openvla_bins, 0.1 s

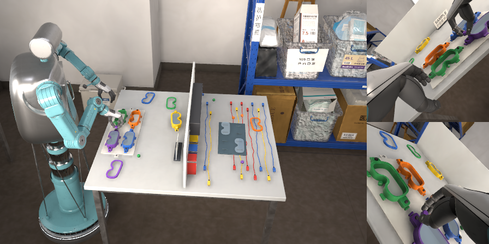R -415 22 2334, 0 80 61, 98 -12 15, 11, tips 15 32 124, 22 57 126, 4 59 126. L -511 -144 2504, -1 80 61, -100 -6 7, 52, tips 15 -13 124, 21 -80 125, 4 -81 125. Base. Camera 1483, 1 -80 -60

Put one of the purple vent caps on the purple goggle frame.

127 129 130 128 128 129 0 128 128 128 128 128 128 128 128 128 128 128 128 128 128 128 139 128 128 128 128 128 128 128 128 128 128 128 128
